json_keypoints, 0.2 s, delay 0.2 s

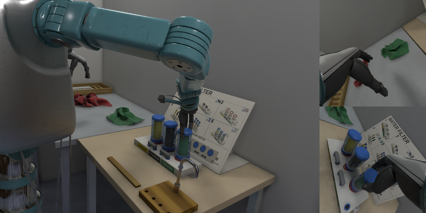R 426 -400 135, 0 0 -100, 97 26 0, 46, tips 19 15 124, 22 76 125, 3 76 126. L 459 237 246, 0 0 -100, -100 0 0, 96, tips 15 12 123, 21 -106 124, 4 -106 125. Base. Camera -364 -775 480, 81 51 -28, 55 -83 7
{"right": {"points": [425.9, -399.8, 255.1, 394.0, -408.5, 135.1, 457.8, -391.6, 135.1], "thumb": [19.0, 14.6, 124.4], "index": [21.6, 75.7, 125.3], "middle": [3.4, 75.6, 125.6]}, "left": {"points": [459.1, 237.3, 366.4, 401.1, 237.2, 246.4, 517.1, 237.2, 246.4], "thumb": [15.2, 12.0, 123.1], "index": [21.2, -105.7, 124.2], "middle": [4.1, -106.2, 125.3]}, "base": [0.0, 0.0, 0.000]}

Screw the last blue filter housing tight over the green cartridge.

{"right": {"points": [426.3, -401.1, 256.0, 401.2, -401.1, 136.0, 452.0, -401.3, 136.1], "thumb": [23.3, 55.6, 111.4], "index": [19.9, 49.6, 118.2], "middle": [4.0, 60.0, 121.2]}, "left": {"points": [459.0, 237.3, 366.4, 401.0, 237.1, 246.4, 517.0, 237.1, 246.4]}}
